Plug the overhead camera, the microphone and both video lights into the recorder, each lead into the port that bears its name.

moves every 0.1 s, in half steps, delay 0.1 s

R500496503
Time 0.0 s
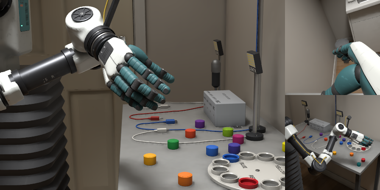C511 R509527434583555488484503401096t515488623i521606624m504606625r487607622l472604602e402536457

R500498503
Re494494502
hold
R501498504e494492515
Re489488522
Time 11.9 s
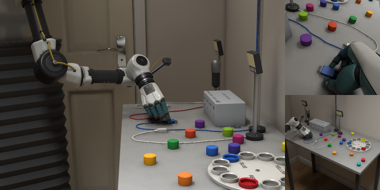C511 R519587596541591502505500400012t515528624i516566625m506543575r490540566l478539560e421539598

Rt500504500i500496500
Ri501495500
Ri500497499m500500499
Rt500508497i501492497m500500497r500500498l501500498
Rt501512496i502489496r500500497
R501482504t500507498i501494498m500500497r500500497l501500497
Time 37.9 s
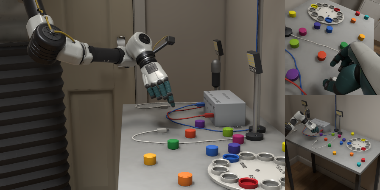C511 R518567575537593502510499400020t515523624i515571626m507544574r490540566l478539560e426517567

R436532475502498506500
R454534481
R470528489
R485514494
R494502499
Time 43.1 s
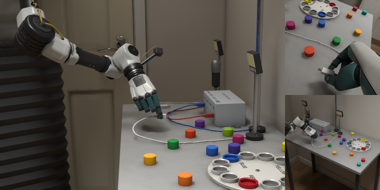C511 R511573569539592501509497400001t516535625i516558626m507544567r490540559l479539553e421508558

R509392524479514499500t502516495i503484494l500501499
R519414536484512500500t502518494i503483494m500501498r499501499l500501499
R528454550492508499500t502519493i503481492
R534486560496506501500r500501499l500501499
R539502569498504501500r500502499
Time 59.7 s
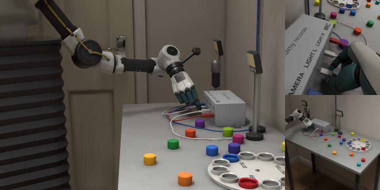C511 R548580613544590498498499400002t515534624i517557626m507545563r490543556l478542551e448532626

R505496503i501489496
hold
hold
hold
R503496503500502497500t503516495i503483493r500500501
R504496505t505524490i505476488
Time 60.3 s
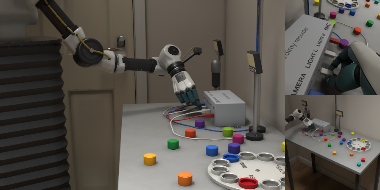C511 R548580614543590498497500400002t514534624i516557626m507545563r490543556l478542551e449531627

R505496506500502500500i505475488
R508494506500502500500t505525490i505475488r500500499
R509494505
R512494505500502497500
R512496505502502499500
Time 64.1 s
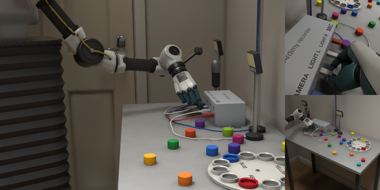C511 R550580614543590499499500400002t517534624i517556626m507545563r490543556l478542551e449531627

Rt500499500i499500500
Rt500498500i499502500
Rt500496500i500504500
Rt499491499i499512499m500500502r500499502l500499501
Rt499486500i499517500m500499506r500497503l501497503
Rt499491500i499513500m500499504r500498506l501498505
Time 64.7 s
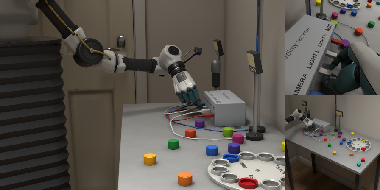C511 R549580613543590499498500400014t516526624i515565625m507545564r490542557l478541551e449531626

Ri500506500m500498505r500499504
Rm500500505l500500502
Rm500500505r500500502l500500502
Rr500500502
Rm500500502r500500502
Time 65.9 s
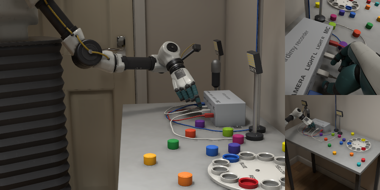C511 R547576614543590499498500400025t516519624i515575625m507544574r490540566l478539560e447532625

R435418496500496503500
R425424497501496504500
R422432497501496504500
R432448496500496503500
R448460499
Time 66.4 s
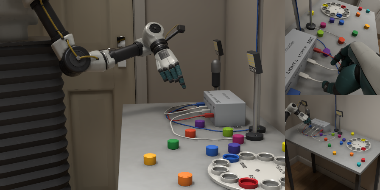C511 R532558613542591501502500400025t516519624i515575625m507544574r490540566l478539560e438537614

R466474499
R484486500500500503500
hold
hold
hold
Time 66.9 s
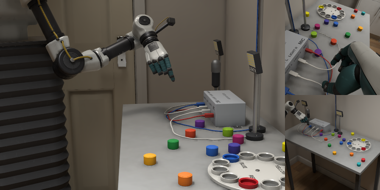C511 R524553613540591501503500400025t516519624i515575625m507544574r490540566l478539560e434538611

hold
hold
R500496503
hold
hold
R498498501
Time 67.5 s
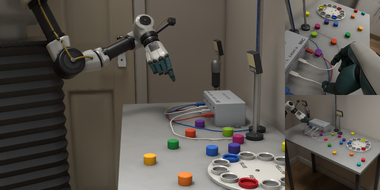C511 R524553613540592501503500400025t516519624i515575625m507544574r490540566l478539560e434538611

hold
hold
hold
hold
hold
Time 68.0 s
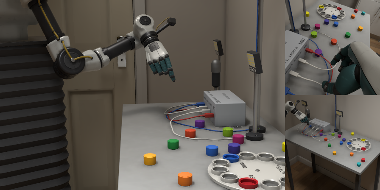C511 R524553613540592501503500400025t516519624i515575625m507544574r490540566l478539560e434538611

hold
hold
hold
hold
hold
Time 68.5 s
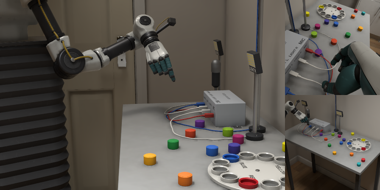C511 R524553613540592501503500400025t516519624i515575625m507544574r490540566l478539560e434538611

done
